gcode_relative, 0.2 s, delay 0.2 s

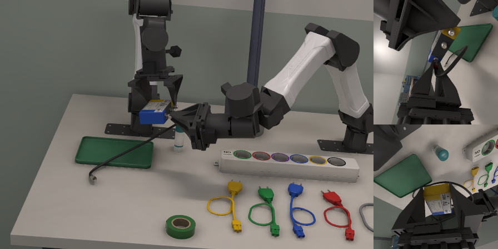R 192 -245 151, 20 15 -97, 23 95 19, 60. L 287 -213 157, -22 -95 -20, -15 24 -96, 10. Camera 1625 -232 762, -91 3 -42, 0 100 8

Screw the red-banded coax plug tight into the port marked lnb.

T1 G91 G1 X0.0 Y0.0 Z0.0 A0.0 B0.0 C0.0 S49.5
T2 G91 G1 X-0.1 Y0.0 Z-0.1 A-4.3 B-18.9 C-2.8 S0.0
